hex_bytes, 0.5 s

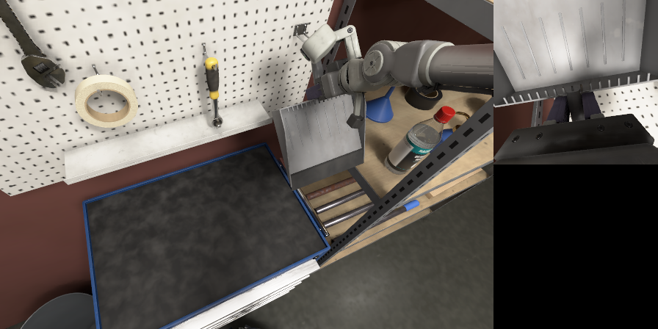R 200 425 513, -26 77 58, -91 0 -41, 26. Camera 1766, 4 83 56, 100 -5 0

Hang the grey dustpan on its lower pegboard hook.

7778029247FD5277FFFFF
